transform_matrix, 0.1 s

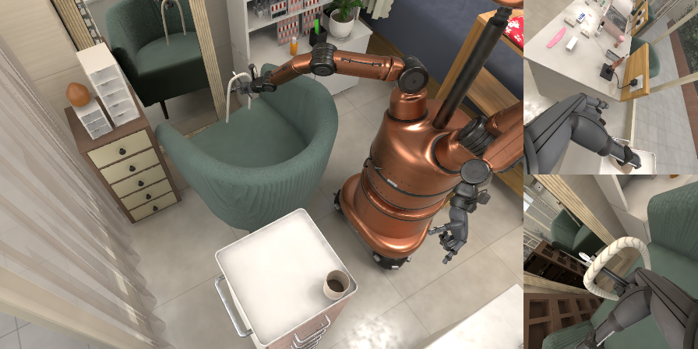R 526 -692 749, 88 -39 -26, -46 -57 -68, 50, tips 14 -25 96, 19 38 45, 4 37 42, -10 36 43. L 438 387 1049, 98 4 -20, 17 -71 68, 61, tips 13 11 103, 13 -89 104, 5 -36 62, -8 -34 56. Camera 1000 491 1971, -25 -49 -84, -87 49 -3
right matrix: -0.119 -0.458 0.881 0.526 -0.720 -0.571 -0.394 -0.692 0.683 -0.681 -0.262 0.749; gripper: 0.050; thumb: 0.014 -0.025 0.096; index: 0.019 0.038 0.045; middle: 0.004 0.037 0.042; ring: -0.010 0.036 0.043
left matrix: 0.118 0.170 0.978 0.438 0.702 -0.711 0.039 0.387 0.702 0.682 -0.204 1.049; gripper: 0.061; thumb: 0.013 0.011 0.103; index: 0.013 -0.089 0.104; middle: 0.005 -0.036 0.062; ring: -0.008 -0.034 0.056

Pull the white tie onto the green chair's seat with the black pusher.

right matrix: -0.161 -0.477 0.864 0.528 -0.714 -0.548 -0.435 -0.699 0.681 -0.687 -0.252 0.732; thumb: 0.015 -0.025 0.096; index: 0.019 0.039 0.044; middle: 0.004 0.038 0.042; ring: -0.010 0.037 0.043
left matrix: 0.118 0.170 0.978 0.438 0.702 -0.711 0.039 0.387 0.702 0.682 -0.203 1.049; thumb: 0.013 0.011 0.104
